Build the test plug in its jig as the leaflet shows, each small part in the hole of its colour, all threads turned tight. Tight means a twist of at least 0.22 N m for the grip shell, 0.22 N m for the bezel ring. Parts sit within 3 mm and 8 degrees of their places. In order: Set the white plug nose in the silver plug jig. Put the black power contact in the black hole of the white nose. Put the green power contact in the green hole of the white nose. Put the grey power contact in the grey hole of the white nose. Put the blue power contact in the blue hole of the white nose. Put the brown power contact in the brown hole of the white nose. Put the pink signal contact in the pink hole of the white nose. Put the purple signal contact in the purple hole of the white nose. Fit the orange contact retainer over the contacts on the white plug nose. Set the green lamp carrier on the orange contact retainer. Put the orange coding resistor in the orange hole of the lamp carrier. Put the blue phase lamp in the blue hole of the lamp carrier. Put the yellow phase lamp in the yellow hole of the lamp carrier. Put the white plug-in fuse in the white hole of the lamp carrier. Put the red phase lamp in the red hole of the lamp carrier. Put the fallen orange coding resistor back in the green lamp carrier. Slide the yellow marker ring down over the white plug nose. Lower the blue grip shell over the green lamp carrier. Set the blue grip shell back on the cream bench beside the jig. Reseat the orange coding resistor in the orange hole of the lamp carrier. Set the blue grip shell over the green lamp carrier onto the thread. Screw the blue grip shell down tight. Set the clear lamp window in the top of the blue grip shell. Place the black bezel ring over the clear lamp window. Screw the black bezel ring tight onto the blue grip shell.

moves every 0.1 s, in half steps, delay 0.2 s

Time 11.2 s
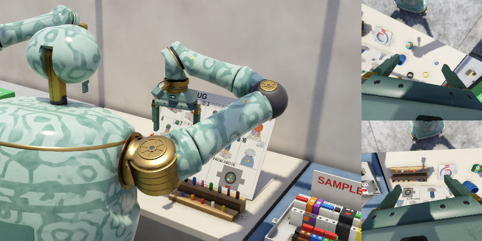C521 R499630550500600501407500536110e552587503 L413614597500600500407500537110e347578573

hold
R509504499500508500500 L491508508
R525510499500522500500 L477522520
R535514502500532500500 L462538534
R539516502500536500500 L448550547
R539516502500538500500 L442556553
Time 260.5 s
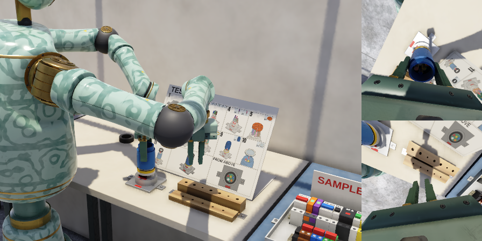C521 R514653548500600500599500513017e497594477 L474664580500600500530500595058e437583637

L498506501500608500500
L499506502500608500500
L500506500502608501500
L500506500502610501500
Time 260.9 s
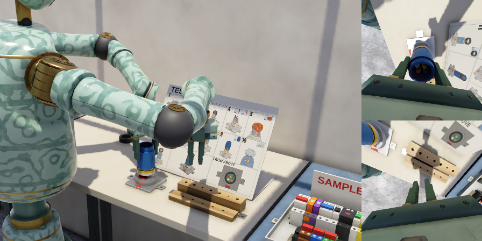C521 R514653548500600500599500513017e497594477 L474664580500600499590501544058e435589639

L499506502500610500500
L499506502500610500500
L499506502502608499500
L499506502502608499500
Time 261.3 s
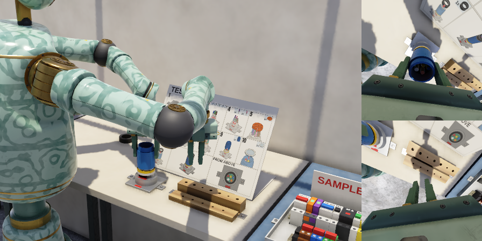C521 R514653548500600500599500513017e497594477 L473664580500600499593500463058e434595640

L499506502500608500500
L499506502500608500500
L500506500502610501500
L500506500502608501500
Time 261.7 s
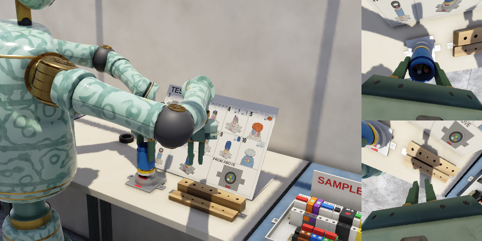C521 R514653548500600500599500513017e497594477 L473664580500600499536499407058e433600640

L500506500500608500500
L499506502500608500500
L500506500500610500500
L500506500500608500500
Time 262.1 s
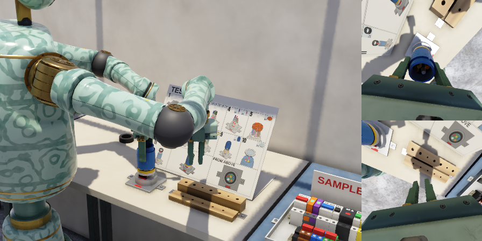C521 R514653548500600500599500513017e497594477 L474664580500600499456499410058e432604640

L500508500500604500500
L500510500500578500500
L500514500500550500500
L500514500500526500500
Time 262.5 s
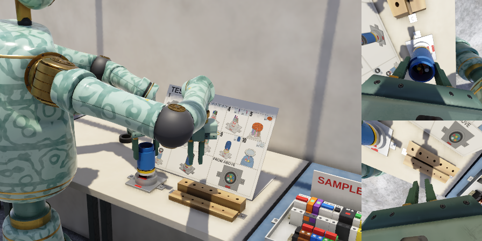C521 R514653548500600500599500513017e497594477 L474664580500600499407499462058e431608639

L500514500500508500510
L500514500500502500508
hold
hold
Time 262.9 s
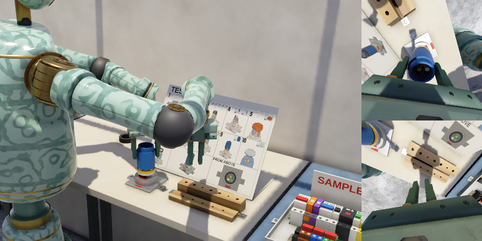C521 R514653548500600500599500513017e497594477 L474666580499600500404499473067e430610639

hold
hold
hold
hold
L498492499500484500500
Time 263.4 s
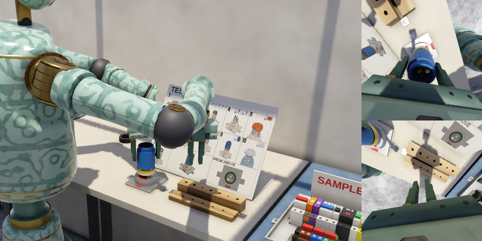C521 R514653548500600500599500513017e497594477 L474666580500600499404499473066e430610639

L498484499501462498500
L500488500501436498500
L500496500500414500500
L498500499500402500500
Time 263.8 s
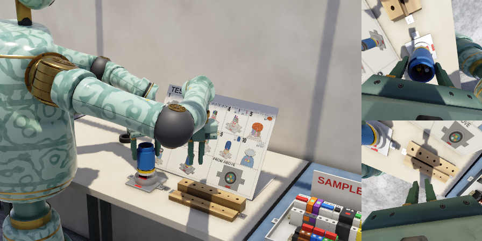C521 R514653548500600500599500513017e497594477 L474664580500600500415500447066e431607640

L500498500500400500500
L498498499500400500500
L498498499500400500500
L500500500500402500500
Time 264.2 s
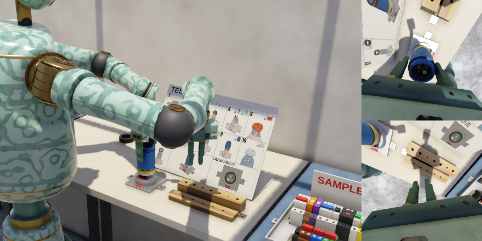C521 R514653548500600500599500513017e497594477 L474664580500600500475500403066e432603640

L500500500500400500500
L500498500501400498500
L498500499501400498500
L498500499498402499500
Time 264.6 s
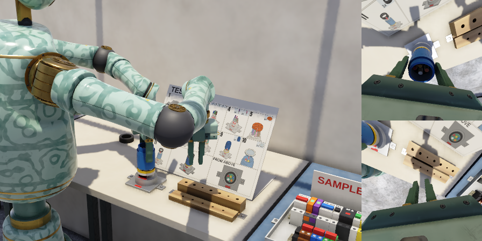C521 R514653548500600500599500513017e497594477 L474664580500600500549500413066e434598640

L500500500498402499500
L499498502500400500500
L498498499500402500500
L500498500500402500500
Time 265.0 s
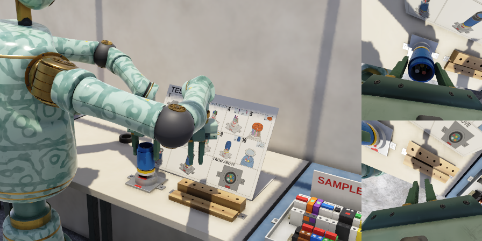C521 R514653548500600500599500513017e497594477 L474664580500600500596500471066e435593640

L500498500500400500500
L498500499498400499500
L498500499498400499500
L498498499500402500500
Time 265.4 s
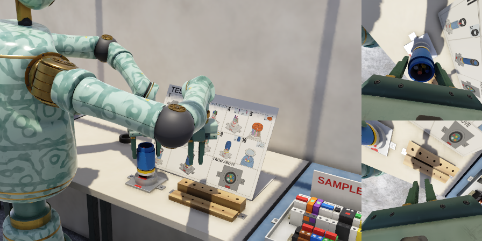C521 R514653548500600500599500513017e497594477 L474664580500600500589500546066e436588639

L500498500500400500500
L500498500498400499500
L500500500498408501500
L500500500499442502500
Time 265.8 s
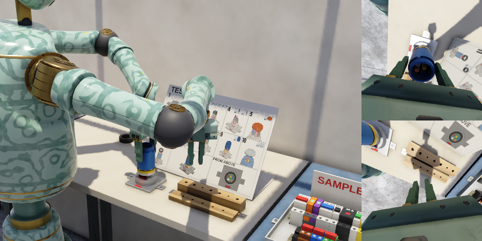C521 R514653548500600500599500513017e497594477 L474664580500600500533500594066e436583638

hold
hold
L498498501501500498497
hold
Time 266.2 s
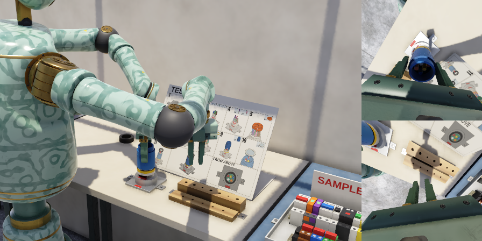C521 R514653548500600500599500513017e497594477 L474664580499600499508501600066e437581637

L500498500500502500497
hold
L498500499500500500497
hold
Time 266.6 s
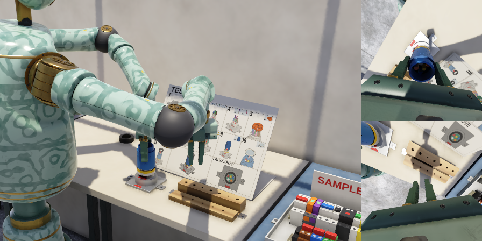C521 R514653548500600500599500513017e497594477 L474664580500600500508500600061e437581637

L498500499500500500497
hold
hold
L498500499500500500496
L498500499500500500508
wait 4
L498504499500516500490
L498508499500538500500
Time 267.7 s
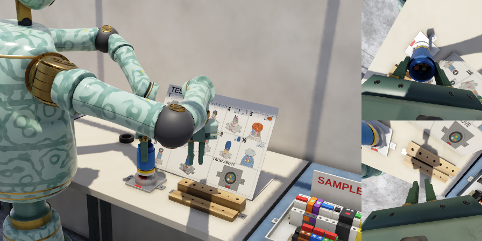C521 R514653548500600500599500513017e497594477 L474664580500600500508500600058e437581637

L499508502500568500500
L499508502502592501500
L499508502502604501500
L499508502500606500500
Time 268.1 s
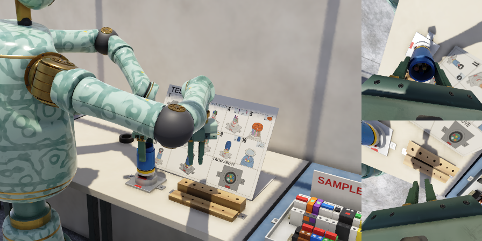C521 R514653548500600500599500513017e497594477 L474664580500600499545501589058e436585638

L499508504502608501500
L499508504502606501500
L499508504502606501500
L499508502502608499500
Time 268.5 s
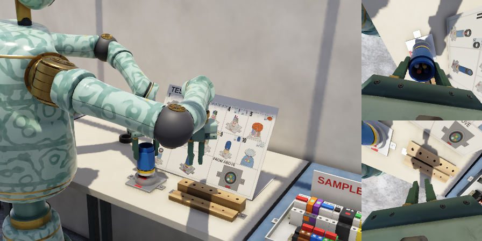C521 R514653547500600500599500513017e497594477 L473664580500600499596501530058e435591640

L499508502501608498500
L501508502500606500500
L501508502502606501500
L501508502501606498500
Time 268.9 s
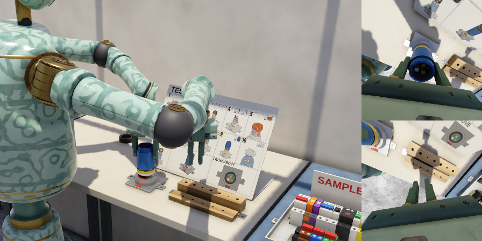C521 R514653548500600500599500513017e497594477 L473664580500600499587500451058e434596640

L499508502501606498500
L499508502501608498500
L501508502500608500500
L502508501500606500500
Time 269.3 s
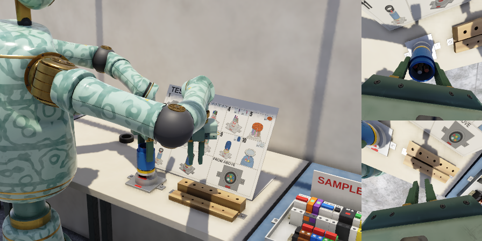C521 R514653548500600500599500513017e497594477 L473664580500600499525500403058e433601640

L500508500501608498500
L500508500500606500500
L500508500500606500500
L500510500500602500500
